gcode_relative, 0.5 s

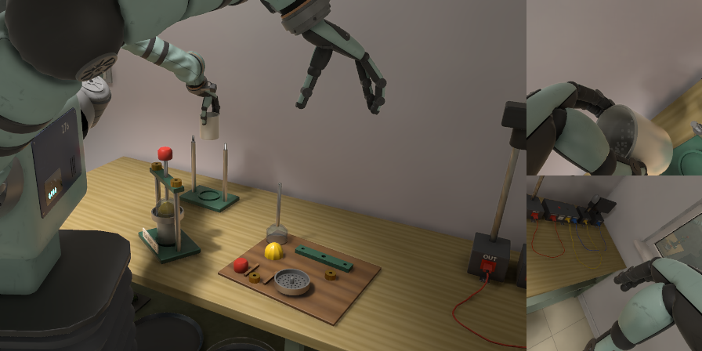R 509 -108 558, 0 0 -100, 100 0 0, 81, tips 13 -10 103, 18 89 104, 3 90 105. L 259 716 286, 1 0 -100, -38 -92 0, 55, tips 13 -4 104, 20 -71 105, 5 -72 105. Base. Camera 392 -763 723, 3 92 -39, 100 -1 4

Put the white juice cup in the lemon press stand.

T1 G91 G1 X0.4 Y0.3 Z-0.1
T2 G91 G1 X-2.0 Y0.3 Z-93.4 A0.0 B0.0 C0.0 S40.0
